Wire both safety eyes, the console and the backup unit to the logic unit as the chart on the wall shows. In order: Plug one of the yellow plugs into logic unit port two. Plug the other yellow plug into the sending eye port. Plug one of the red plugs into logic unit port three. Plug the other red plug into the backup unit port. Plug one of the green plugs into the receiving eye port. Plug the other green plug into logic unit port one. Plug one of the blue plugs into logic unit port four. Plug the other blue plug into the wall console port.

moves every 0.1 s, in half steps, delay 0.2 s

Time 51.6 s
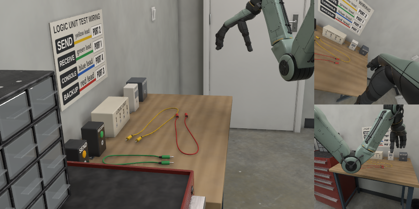C519 R576577639500600500413500549115t519487648i527625649m505626650r484626645e620584574

hold
Rm500498500
Ri497500500m500477498r500488501
Ri495500500m501448482r500451492
Ri493500499m502435455r502430465
Rm502452449r503439437
Rm502479463r504471444
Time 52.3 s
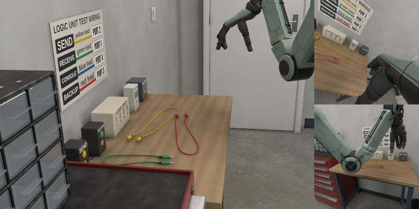C519 R576577639500600500413500549092t519487648i522624649m506574631r483578636e620584574

Rm501495485
Rm501498492r500500491
Rm500500494
Rm500500496 B504500498
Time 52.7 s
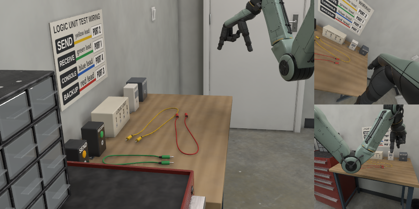C519 R576577639500600500413500549081t520487647i520621650m508552594r487549581e620584574

B516500494
B530500489
B540499485
B546499482
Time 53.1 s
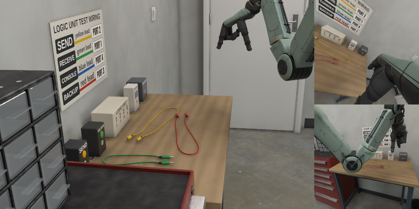C519 R575576642500600500414500550081t520487647i520621650m508553590r487548580e618584576

B547499483
B542499485
B532500489
B518500495
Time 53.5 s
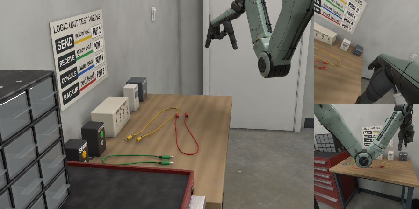C519 R562577658500600500417501555081t520487647i520621650m508553590r487548580e602584590

hold
hold
hold
hold
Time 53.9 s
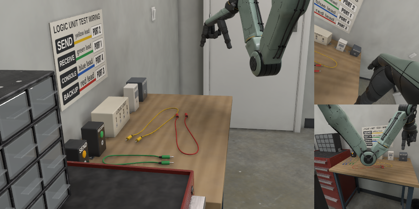C519 R560577661500600500417500556081t520487647i520621650m508553590r487548580e598584593

hold
R486510489t500502500i500499500
R476516470498498500500t500505501i500496500
R467524453t500508501i500493500
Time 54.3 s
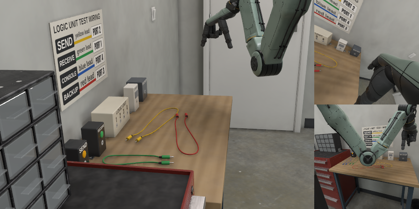C519 R559578660500600500417500556080t520488648i520620650m508553590r487548580e598585592

R454532444498498502500t500509501i500494499
R440544432496498503500t500511500
R432550423496498503500t500511500i500495499
R429552418496496503500t500511500i500493500
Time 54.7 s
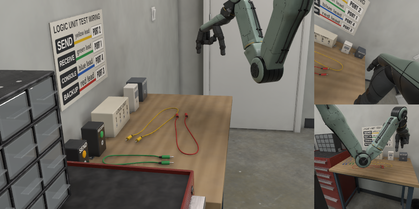C519 R551583650499600498417500555066t520497649i520610651m508553590r487548580e597588584

R428552414496496503500t500509499i499490496
R428552414497496505500t500510493i500489490
R427552416497496505500t501511485i501490485
R427552416494498503500t501510483i502491484
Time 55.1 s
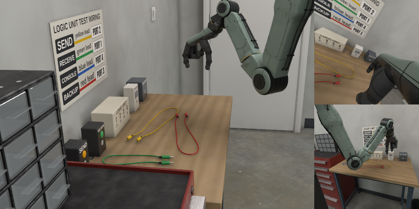C519 R533597629498600495415501553044t520512647i520598646m508553590r487548580e596594564

R426554414494498503500t501506488i502491490
R426554414497496505500t502506493i502491495
R429552416497496505500t501508497i501490499
R429552416495496505500t500510498i501490500
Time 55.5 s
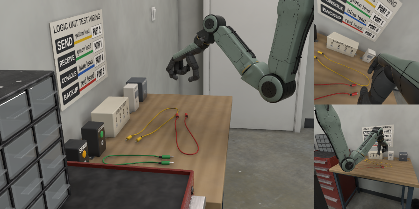C519 R517608611497600492414501551027t522523630i522586631m508553590r487548580e599596552

R427552416495496505500t500508499i501495500
R426554414495496505500t500506500i500495500
R427552416t501506500i501496500
R427550418495498505500t500501500i500499500
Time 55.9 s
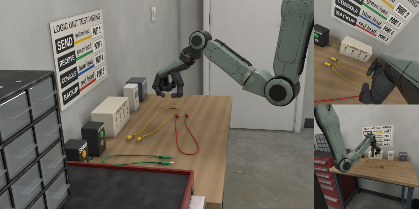C519 R500620592495599489412501548013t522533629i523577630m508552590r487548580e600597548

R430548422495498505500t500502498i501494497m500500498r500500498
R440544432496498503500t500498500i500499500m500500499r500500499
R450536442496498503500t500502501m500500501
R463524458497498505500t500501501i500500501m500500501r500500501
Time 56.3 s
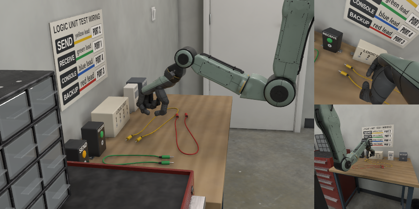C519 R487630576494599487412501547008t522536628i524573629m508552589r487548579e598597547

R475516474t501510496i501492496m500500498r500500498
R485508487t500501500i499500500m500501500r500500501
Rt500501500i500501500m500500501
R498500500i499505502
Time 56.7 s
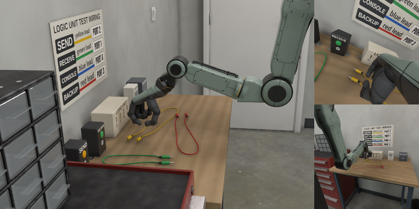C519 R480635568493599486411500546000t523541627i525569628m508552588r487548578e595596547

Rt500500501
hold
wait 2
R500514498
R497530496
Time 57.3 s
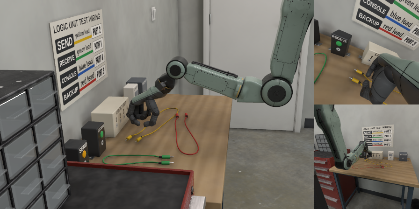C519 R479635568492599485411500546004t523539629i524573630m508552590r487548580e595596547

R497538496
R497536496
R498530498
R500520500
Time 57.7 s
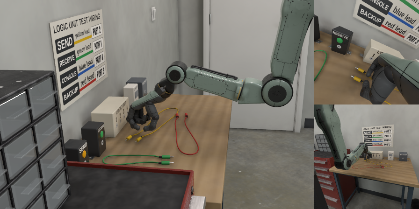C519 R479640567493599485411500546004t523539629i524573630m508552590r487548580e595596546

R500510500
hold
hold
hold
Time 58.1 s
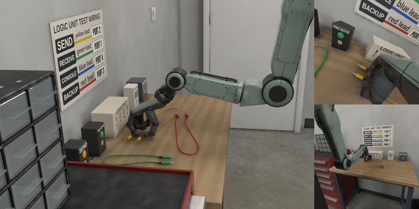C519 R479645567493599485411500546004t523539629i524573630m508552590r487548580e595596546

R500502500
R500504500
R500506500
R500506500
R502508500
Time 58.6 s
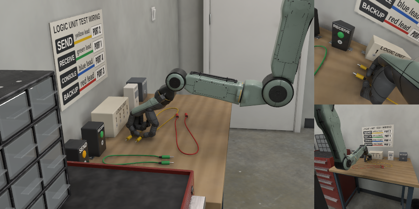C519 R478646567492599485411500546004t523539629i524573630m508552590r487548580e595596546

R502508500
R500508500
R500510500i500500501
hold
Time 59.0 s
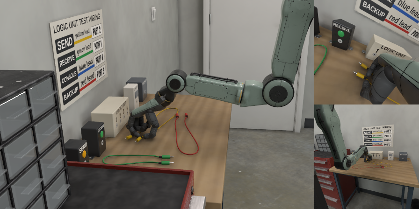C519 R479647567492599485411500546004t523540628i524574630m508552590r487548580e596596546

R500500500
Rt499500501i500500501
hold
hold
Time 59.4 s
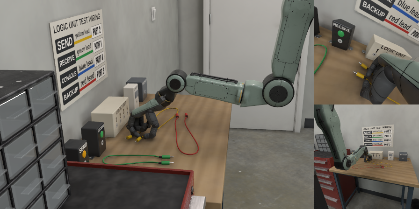C519 R479647567492599486411500546004t523540629i524574631m508552590r487548580e596596546

R500502500
Rt500499500
Ri500499499
hold
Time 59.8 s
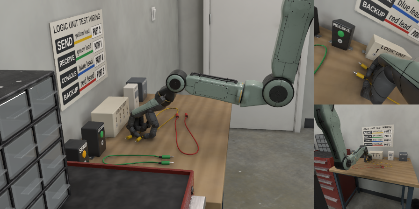C519 R479647567492599485411500546004t522540629i524573631m508552590r487548580e596596546

R500500500
hold
hold
R496500491
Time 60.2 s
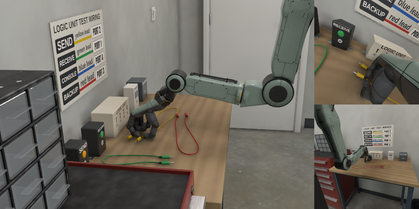C519 R478647567492599485411500546004t522539628i524573630m508552590r487548580e596596546

R492500481
R490500480i499500500
R493500483
R496500491
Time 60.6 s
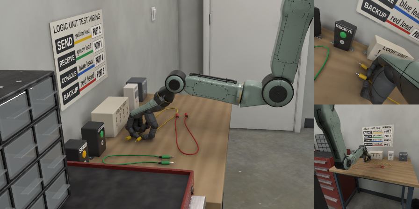C519 R477647564492599485411500546004t522539629i524573630m508552590r487548580e595596546

hold
Ri499501500
hold
hold
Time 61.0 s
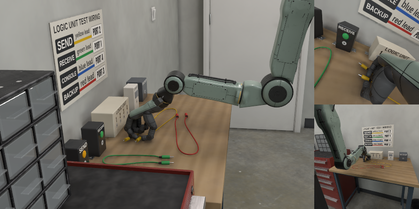C519 R477647563492599486411500546004t522539629i524573630m508552590r487548580e594596546

hold
Rt500503500i500498500
Rt500505500i500495500
R500502500
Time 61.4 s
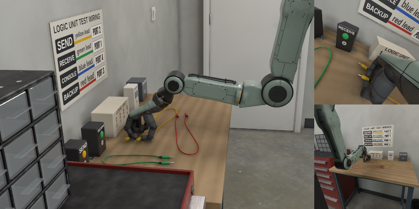C519 R477647563492599485411500546004t522539629i524574630m508552590r487548580e594596546

Rt500504500i500495500
Rt500499500i500499500
Rt501502498i501497498m500500498r500500498
R500502500t501505497i501494497m500499496r500500496
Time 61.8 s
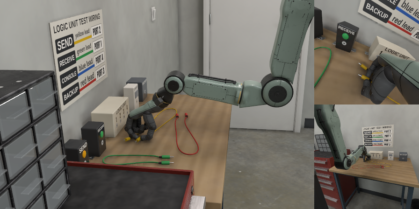C519 R477647563492599485411500546000t522543629i524570631m508552590r487548580e594596546

Rt501507497i501493497
R500500500t501506498m500500496r500500496
Rm500500496r500500497
R500496500i501494497m500500496r500500497
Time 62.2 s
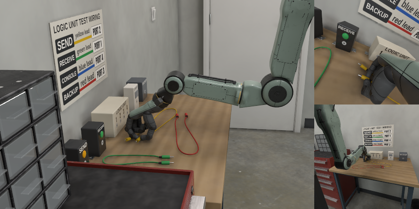C519 R477647563492599485411500546000t522544628i524569630m508552586r487548576e594596546

R500490500m500500496r500500497
R500482500m500500496r500501497
R500476500
R500474500m500500496r500501497
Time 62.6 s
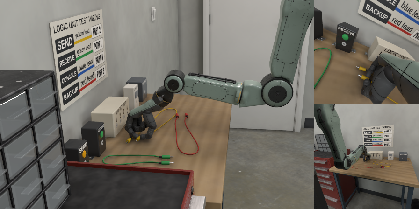C519 R477645563492599485411500546000t522544628i524569630m508552581r487549572e594596546

hold
R498496500
Rm500502499r499501498
hold
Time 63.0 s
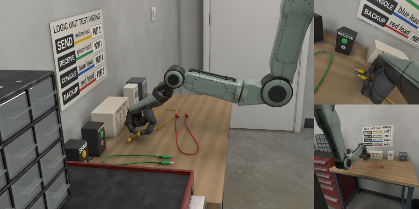C519 R477641563492599485411500546000t522544628i524569630m508552577r487550569e594596546

R502500502500502500500t501510495i502490495m500501501r500501500
R505498505500512500500t502517491i503483490
R508498509502524498500t503522487i504480487
R511498512502534498500i504480487m500500499r500501500
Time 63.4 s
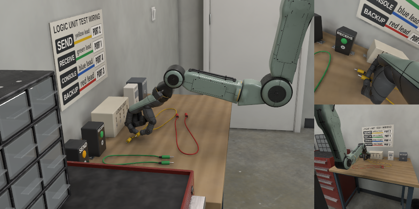C519 R477641563492599486413500549000t522545628i525568630m508553577r486551568e594596546

R513496516502542500500i502479487r500501499
R518496521502552498500
R519496523500560498500
R519496525502562498500
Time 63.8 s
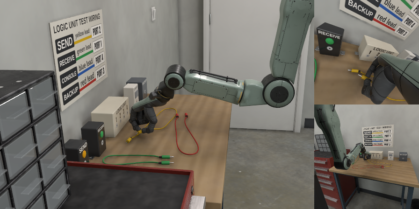C519 R479641567489599489429500571000t522545628i525568630m508553576r487552568e595596545

R519496525502562498500
R519494523501564496500
R519494525499564496500
R517496523499562496500
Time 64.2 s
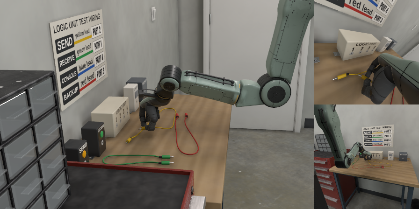C519 R484639573486599496476501597000t522545628i525568631m508553576r487552568e589595544

R516496521499556496500
R514496520499548496500
R511496516501538496500
R509498513502526498500
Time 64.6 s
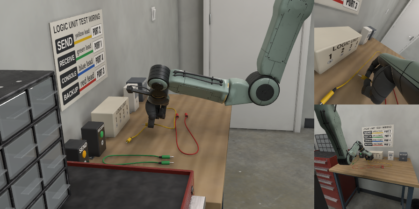C519 R488638578487599501518502598000t522545628i525568631m508553576r487552568e580593544

R508498509500516498500
R505498505
R502500502500502498500
hold
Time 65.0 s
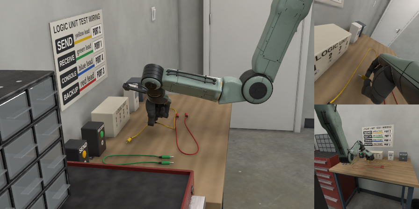C519 R490638580488599503532501595000t522545628i525568631m508553576r487552568e576592545

hold
hold
Rt505521487m500501499
hold
hold
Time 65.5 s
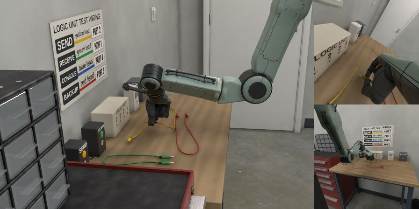C519 R490638580488599503532501595000t522545628i525568631m508553576r487552568e576592545

hold
R483500505
R463500509
R447498512498502498500
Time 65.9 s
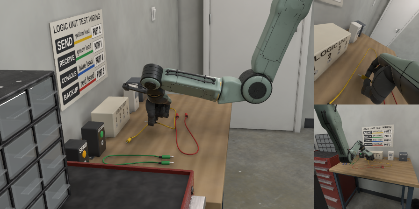C519 R489638580489599503532501595000t522545628i525567631m508554575r487552568e576592545

R441500513497502496500
R440498516
R442498515
R449498512
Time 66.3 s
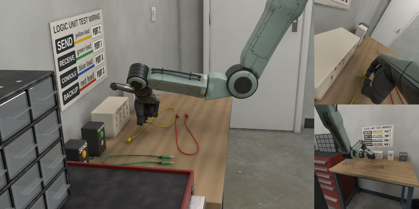C519 R476638583491600502533501594000t522545628i525567631m508554575r487552568e561586546

R461498508
R473498505
R482498503
R490500502500500500500
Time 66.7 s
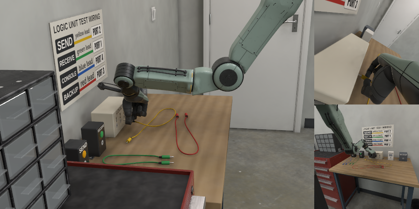C519 R467638585490600502533501594000t522545628i525567631m508554575r487552568e552581548

R490498502
R490498502
R490498502
hold
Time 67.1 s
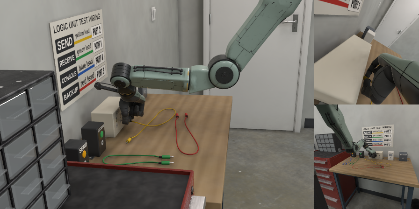C519 R465638586491600502533501594000t522545628i525567631m508554575r487552568e550579548

hold
R491498504
R485498505
R480498504
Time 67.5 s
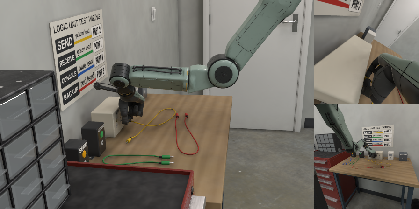C519 R464638586491600502533501594000t522545628i525567631m508554575r487552568e549578548

R478496502
R476496503
R474498505
hold
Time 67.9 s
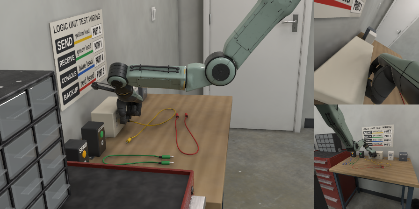C519 R462638586491600502533501594000t521545628i525568631m508554575r487552568e546576548

Rt506521488i504479486
R492498502
R500498502
R504500501
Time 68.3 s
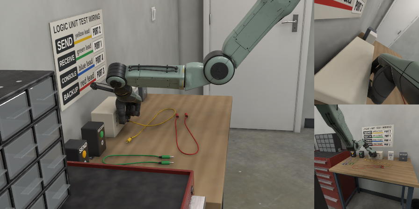C519 R462638587490600502533501594000t519545628i525568631m508554575r487552568e546576548

R504500499
R504500499
hold
hold
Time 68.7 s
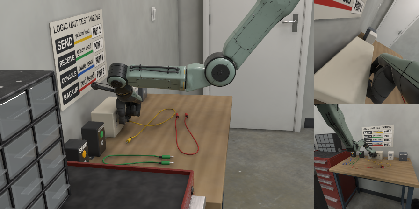C519 R462638586490600502533502594000t521545628i525567631m508554575r487552568e547577548

R502500502t502511494i502489494
R500500502t500499500i500499500
Ri500501500
hold
Rt501500500i500501500
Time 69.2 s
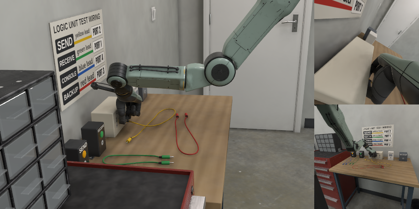C519 R462638587490600502533501594000t520543628i524568631m508554575r487552568e547577548

R502498500t500499500i500501500
R516490497500498500500t500496500i499504500
R531484494500492500500t500496499i499505499
R535482493500476502500t501497500m500499504r500499503
R529484494502458502500t501500500i500501500m500499507r500499506
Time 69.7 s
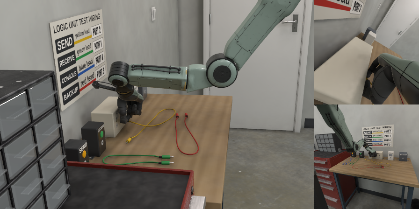C519 R465636586491600501530502595004t520540628i524572631m508554575r487552568e552580548

R531484494502446502500r500499506
R533486490501440504500m500500507r500499506
R527494481501436504500m500500507r500498505
R517502470501434504500t501500500m500499506r500498505
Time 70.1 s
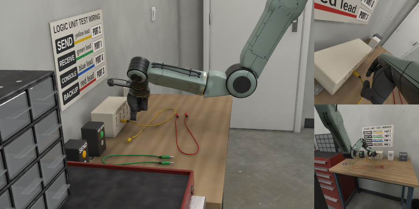C519 R471633584489599499499501600005t521540628i524574631m508553582r487551573e564587547

R503510465499432504500m500500503
R493516465499432504500m500500502
R490520467499434504500r500500501
R488520468497436505500
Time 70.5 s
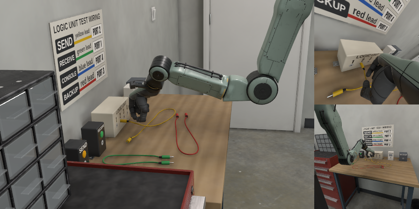C519 R474634578489599493450500586004t522540628i524574631m508553588r487548579e582594547

R486516472497442505500
R488514478496452503500
R490512482498466502500
R491510487498480502500
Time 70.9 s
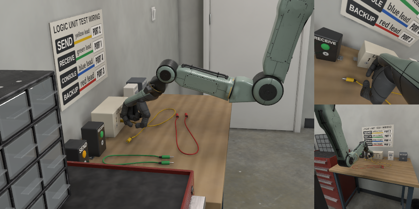C519 R471638570492599487414500551004t522540628i524574631m508553589r487549580e587595548

R494506491498490500500
R497502494498494500500
hold
hold
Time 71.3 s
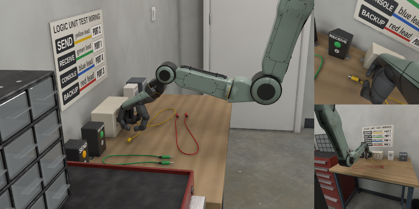C519 R470639568493599485409500542004t522540628i524574631m508553589r487549580e586595548

hold
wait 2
R496504489500494500500
R492510477500488500500
R489520474500488500500
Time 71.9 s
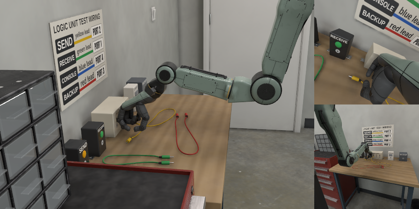C519 R470640568493599485409500541004t522540628i524574631m508553589r487549580e586595548

R489526476500490500500
R493526485500494500500
R497520494
R500512500
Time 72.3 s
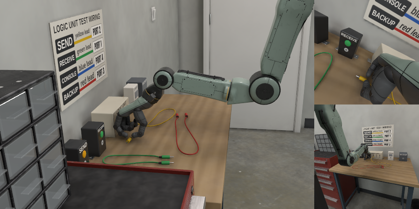C519 R467645562495599485406500533004t522540628i524574631m508553589r487549580e585594548

R500504500500500500500
hold
hold
Rt500501500i500498499
Rt500504501i501494500
